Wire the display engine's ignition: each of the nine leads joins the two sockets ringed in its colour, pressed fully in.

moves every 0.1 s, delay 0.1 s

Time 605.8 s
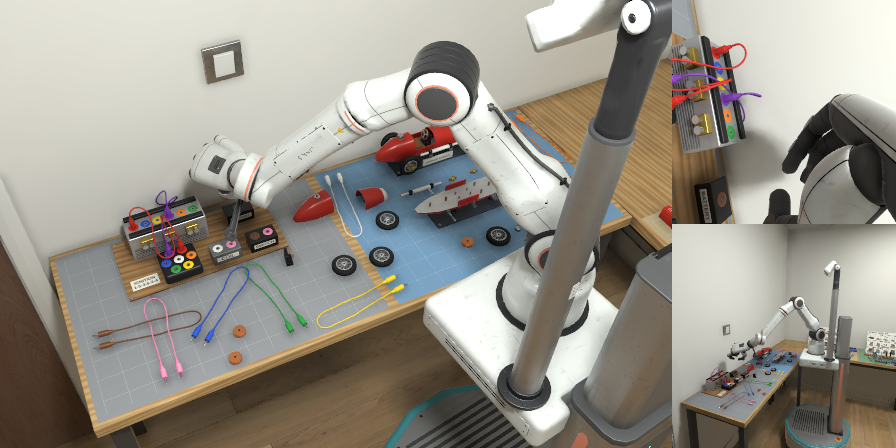C546 R444775547512583554416480551010t525544655i525589657m509562605r486557594l470555584e542658476

R552498527491516505500
R552498528491517506500
R551498529492517506500
R553499529493518506500
R552500528494518507500
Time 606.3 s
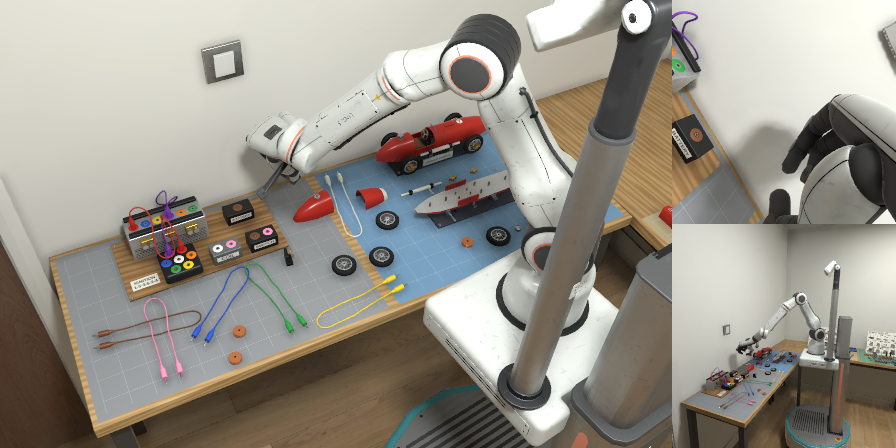C546 R475776563514593534441481579010t525544655i525589657m509562605r486557594l470555584e555651481

R551500528494518507500
R552500529494518507500
R552501529494518507500
R553501529495519508500
R551502528496520508500
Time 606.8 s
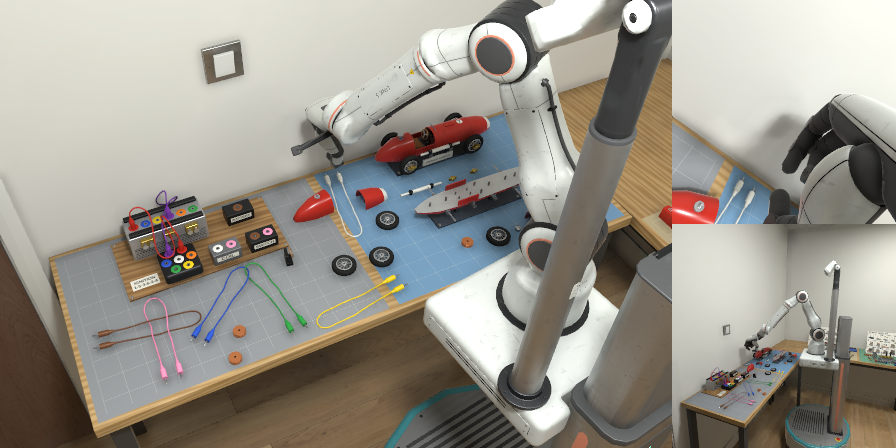C546 R500777577509598519471484594010t525544655i525589657m509562605r486557594l470555584e566648485

R550502528497520508500
R551502529497520508500
R551503528497520508500
R551504528498520509500
R552504529499521509500
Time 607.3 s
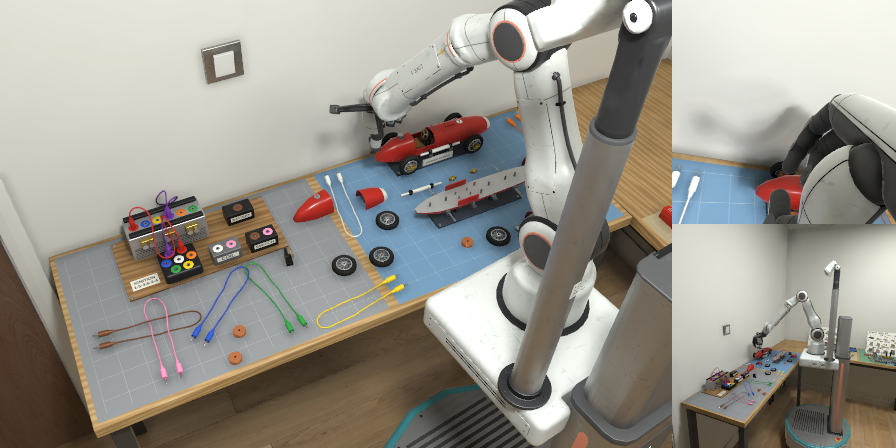C546 R527779592496599511510490599010t525544655i525589657m509562605r486557594l470555584e574647491

R550504528499520509500
R551504528499521509500
R550505528500521509500
R550505528501520509500
R550506528501520509500
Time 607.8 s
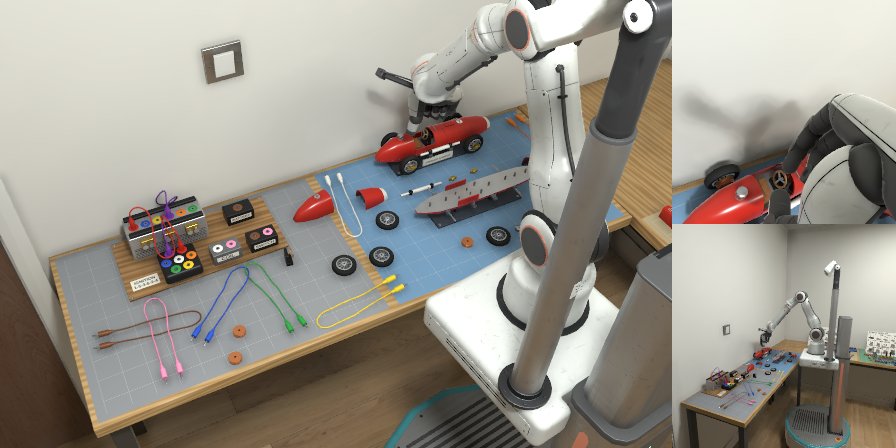C546 R554782608481597512548498588010t525544655i525589657m509562605r486557594l470555584e580650499

R549505529502519508500
R548506528502517507500
R547507529502515504500
R546507529502512502500
R546508530503510500500
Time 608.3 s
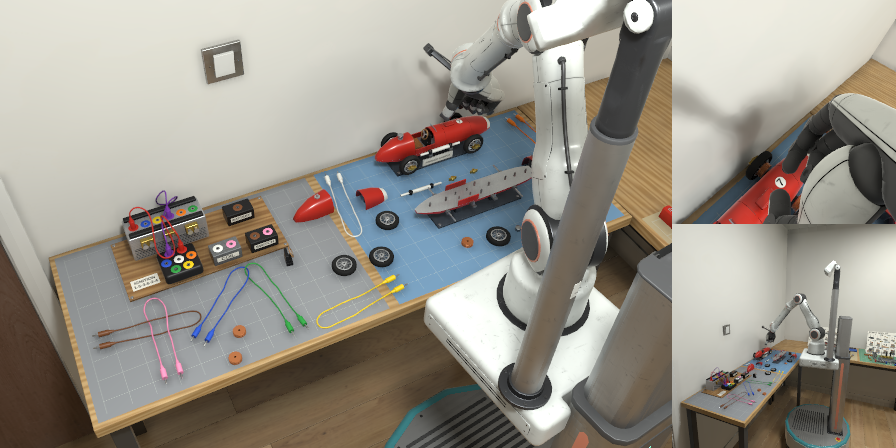C546 R579786625474594521572504570010t525544655i525589657m509562605r486557594l470555584e587655510

R546509531503510499500
R544510532503509499500
R543510532503508499500
R543513533503507499500
R539516534503506499500
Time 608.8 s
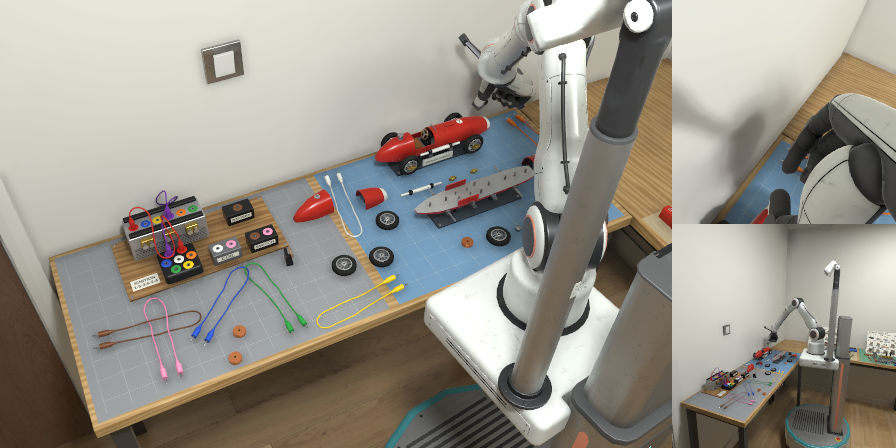C546 R604793642478593528581502558010t525544655i525589657m509562605r486557594l470555584e595666524

R528517530503505499500
R515516524503503499500
R506510514
hold
hold
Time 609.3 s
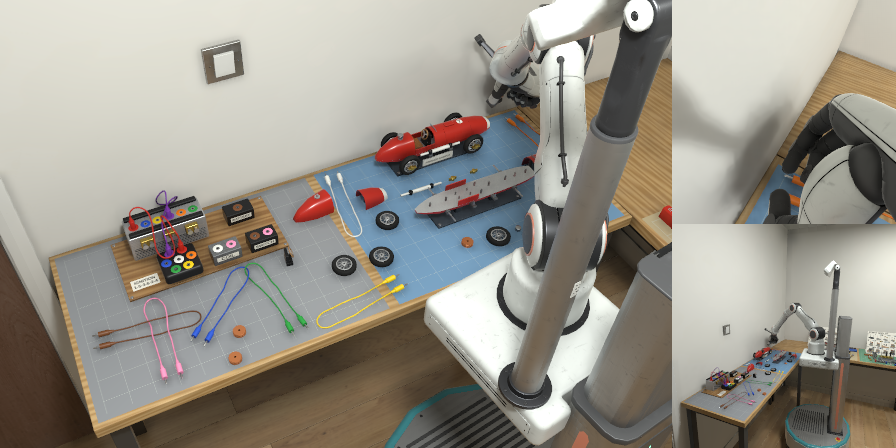C546 R613800653479593531584501554010t525544655i525589657m509562605r486557594l470555584e598676532

hold
hold
hold
R499499499
R498500499
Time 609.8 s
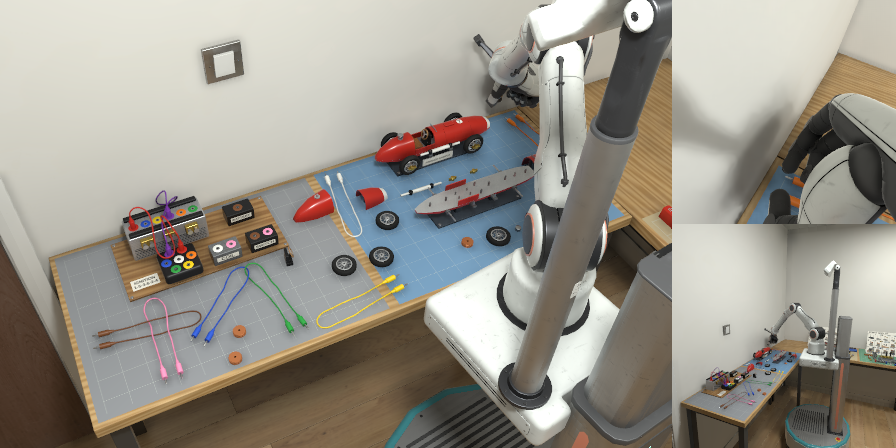C546 R613800653480593532584500554010t525544655i525589657m509562605r486557594l470555584e597676532

hold
R499499499
hold
hold
R500506498
R500514498
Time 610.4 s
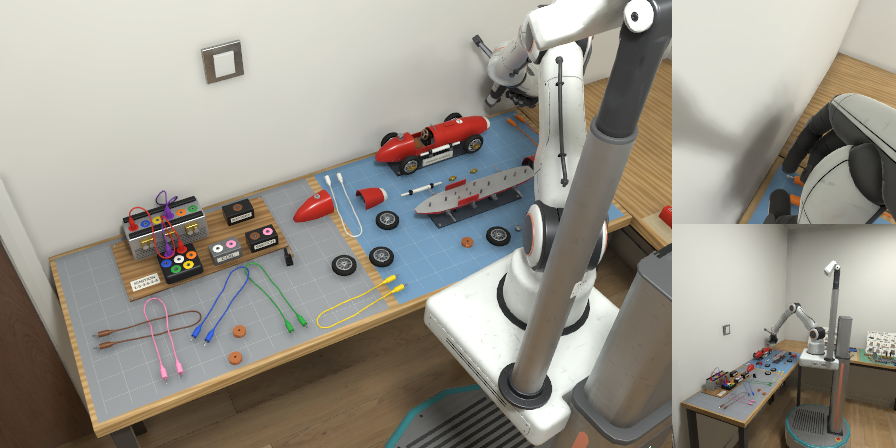C546 R612801653480593532584500554010t525544655i525589657m509562605r486557594l470555584e597677533

R501525498
R501530498
R500527498
R500517499
R500510499
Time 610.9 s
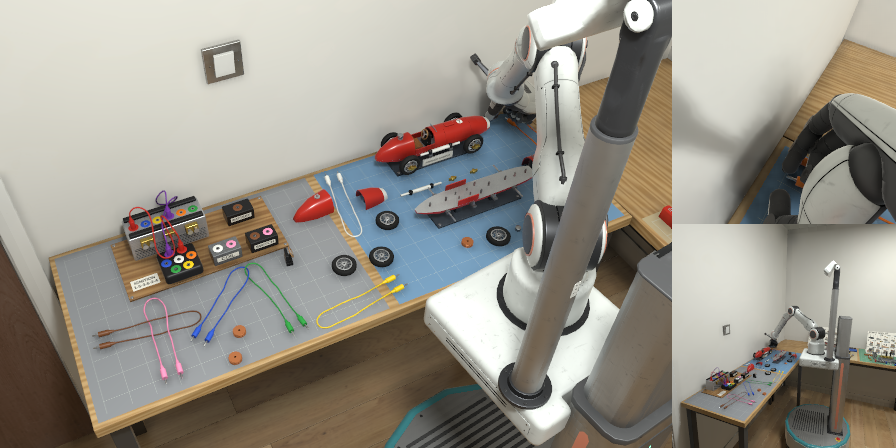C546 R612815653480593532584500554010t525544655i525589657m509562605r486557594l470555584e598685538

R500506498
R502502495
R504500492
R505499490
R505499490
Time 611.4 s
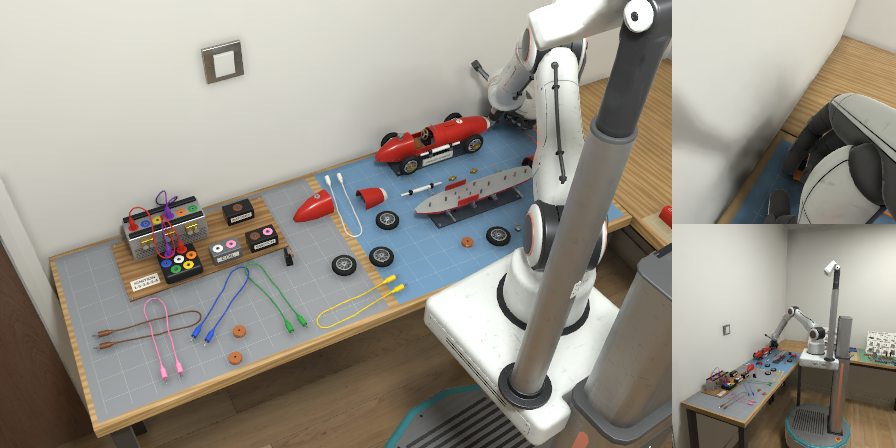C546 R614817651480593532584500554010t525544655i525589657m509562605r486557594l470555584e598684537

R506499490i500499500
R506499490
R505500490i500499500
R505499491
R503496494
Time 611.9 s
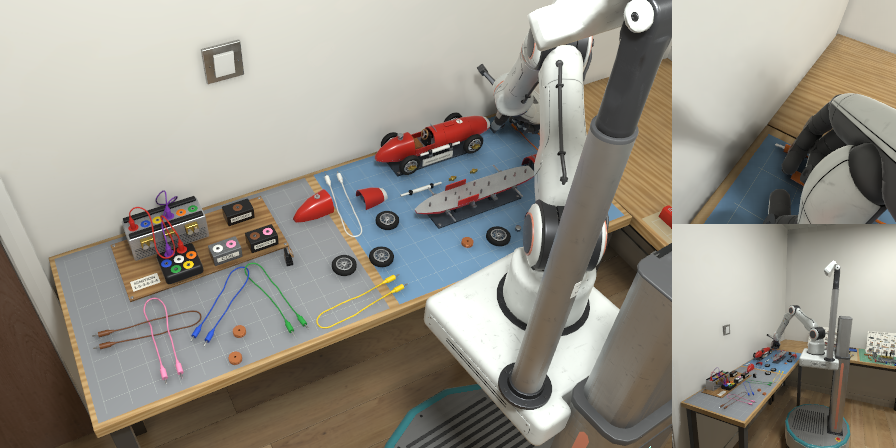C546 R617817646480593532584500554009t525544655i525588656m509562605r486557594l470555584e600682536

R502492497
R508491497
R516493493
R520499492
R519503493i500501500
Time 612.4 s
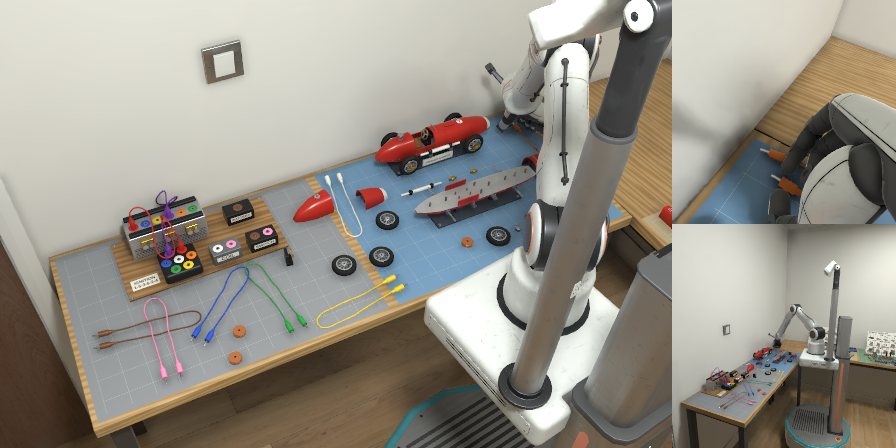C546 R624815643480593532584500554009t525544655i525588657m509562605r486557594l470555584e603679534

R511504496
hold
Ri500499500
Ri500499500
R499498499500501499500
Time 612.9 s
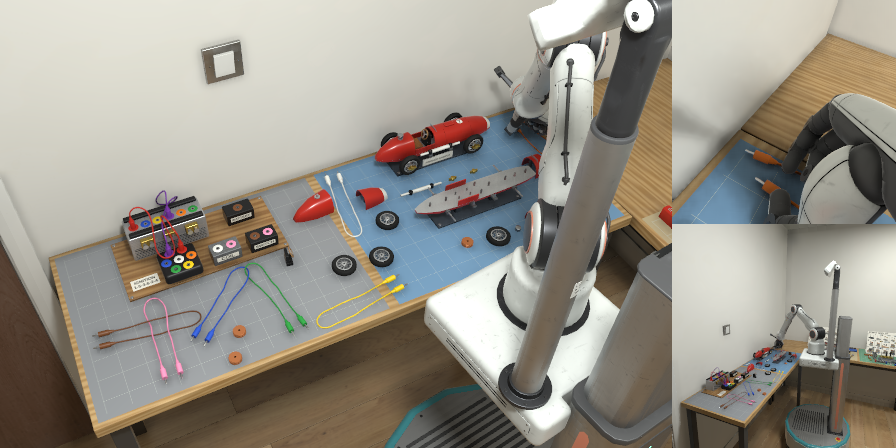C546 R626816643480593532584500554010t525544655i525589657m509562605r486557594l470555584e605680534

R498498498501503499500
R497498498501506500500
R497498498500510500500
R497498498500513500500
R496503498500511500500
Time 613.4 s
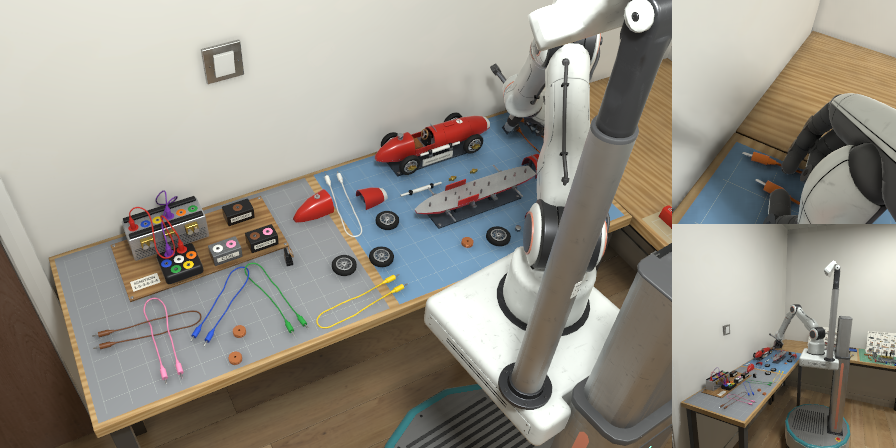C546 R625815643485592535591499541010t525544655i525589657m509562605r486557594l470555584e601680535

R498507498499507499500
R499508498
R499506499
hold
hold
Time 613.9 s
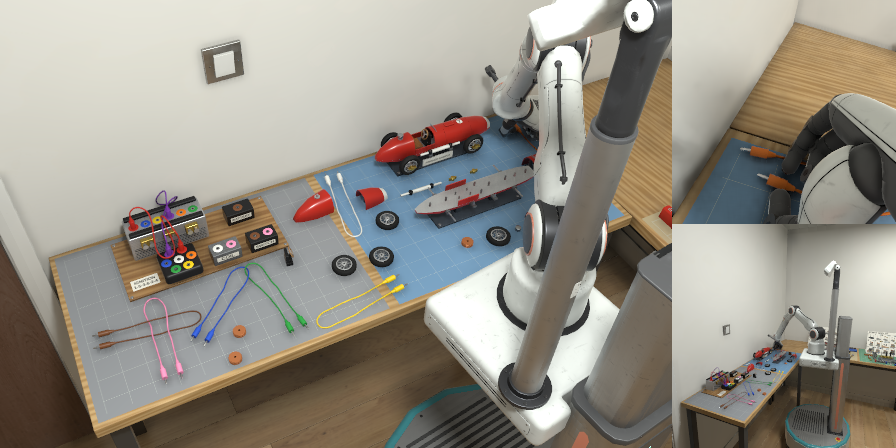C546 R624819643487593535593499535010t525544654i525588657m509562605r486557594l470555584e599683537

hold
hold
hold
Rt500502500i500497500
Rt499505500i500495500
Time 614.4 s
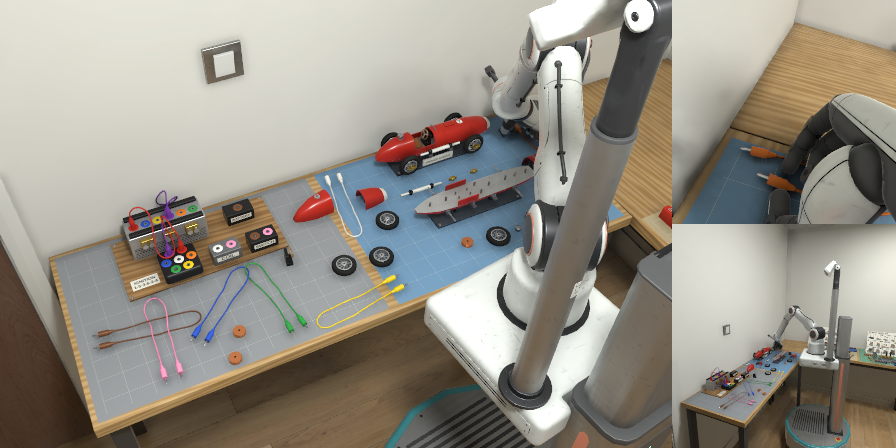C546 R624819642488593535593499536009t525545654i525588657m509562605r486557594l470555584e599683537

hold
Ri501495500
Rt500502500i501495500
Rt500502500i500495500
Rt500503500i500495500
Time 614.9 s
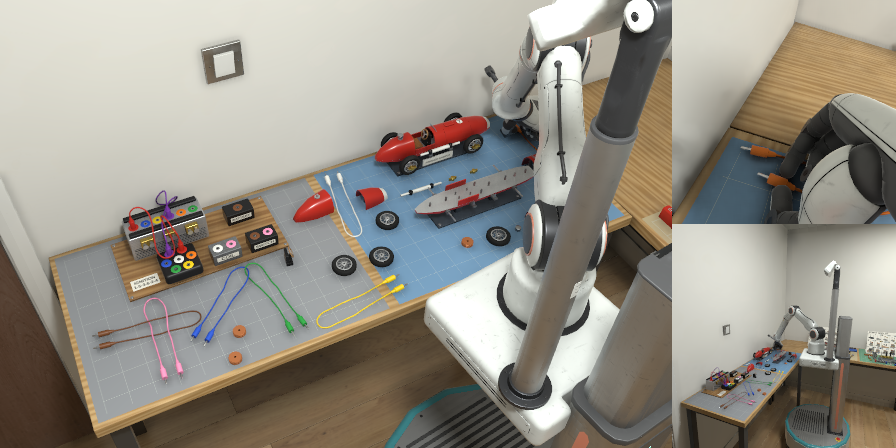C546 R624819642487593535593499536000t525550654i526581657m509562605r486557594l470555584e599683537

Rt500503500i500495500
Rt500499500i500499500
Rt500503499i501496498m500500499r500500499
R500500499t500506497i501494496m500500496r500500496l500501497
Rt501509496i502491495m500499495l501500496
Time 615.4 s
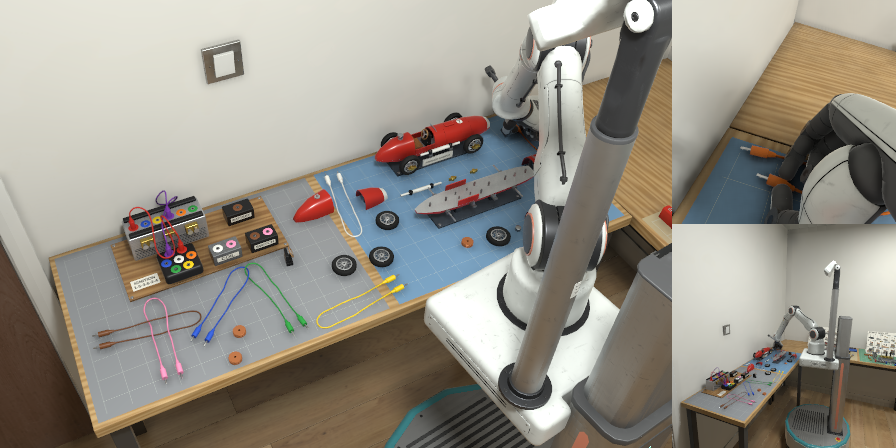C546 R624819642487593535593499536000t525551654i526578656m509562604r486557593l470555584e599683537

Rm500500495r500500496l501501496
Rt501507498i501493497m500500495r500500496l501501496
Rt500504499i500496499m500500496r500500496
Rm500500496r500501496l500501497
Rt501505498i501495498m500500496r500501496l500501497
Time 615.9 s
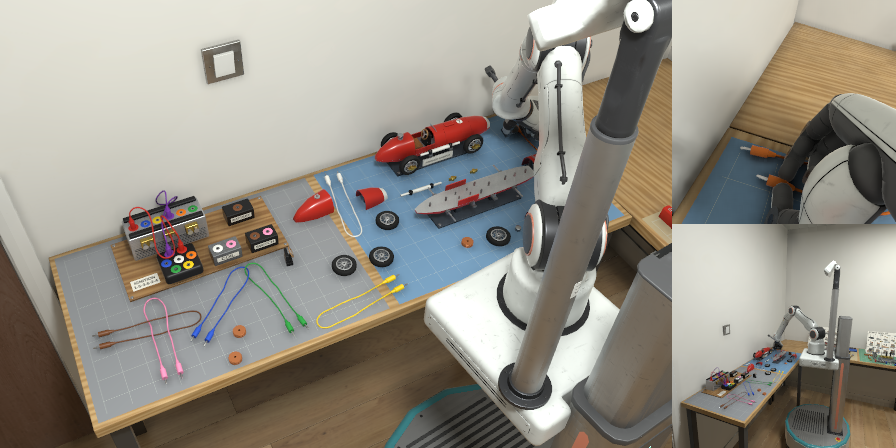C546 R624819642487593535593499536000t524551654i526577657m509561596r486557586l470557577e599683537

R500498499t501507497i501494496m500500496r500501496l500501497
R500492499501499498500t501508497i502492496m500500496r499501496l500501497
R499482499502497496500t501505498i501495497m500501496r499501497l500501497
R498467499503495493500t500504498i500497498r499502498l500501498
R498456499503493490500m500502498r500502498
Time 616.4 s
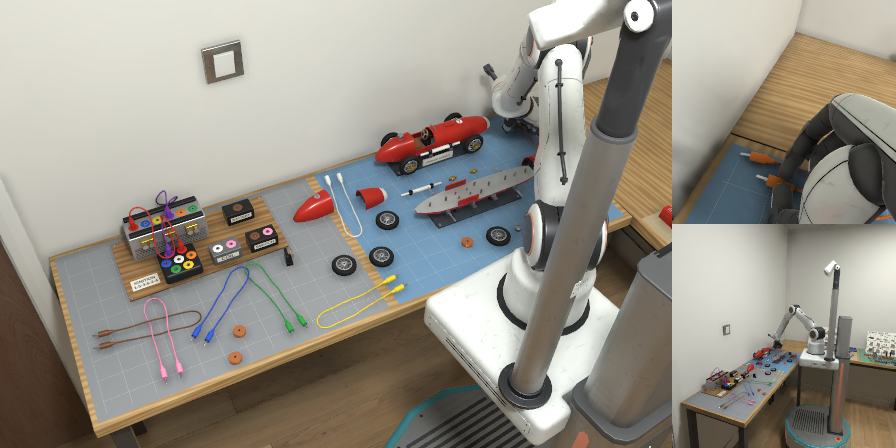C546 R624811642492592537592492539000t524551654i526577656m509562590r486558581l469559573e598678534

R498453498504493488500i501496498r500502499
R498453498505492488500t501505498i501494497r500502499
R499453498505492489500t501506498
R501454498505493489500t501507497i501493496
R501454497506494489500t501508497i501492496
